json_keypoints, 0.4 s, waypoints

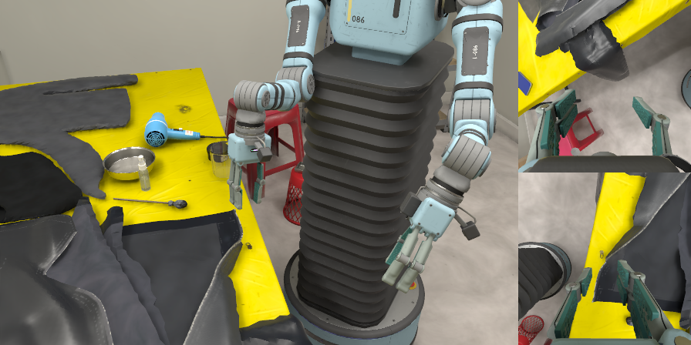R 508 -109 127, 19 5 -98, 84 -52 14, 41. L 585 258 149, 46 -25 -85, -87 -32 -38, 90. Camera 1240 391 758, -71 -45 -54, -53 85 -1
{"right": {"points": [484.6, -114.8, 244.2, 482.1, -93.2, 122.3, 533.7, -125.1, 131.0]}, "left": {"points": [530.3, 287.2, 251.8, 537.4, 240.1, 128.7, 633.2, 275.2, 170.0]}}

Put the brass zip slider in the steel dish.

{"right": {"points": [484.6, -114.7, 209.2, 482.2, -93.1, 87.3, 533.9, -125.0, 96.1]}, "left": {"points": [530.2, 287.1, 216.3, 537.3, 240.1, 93.1, 633.1, 275.1, 134.5]}}
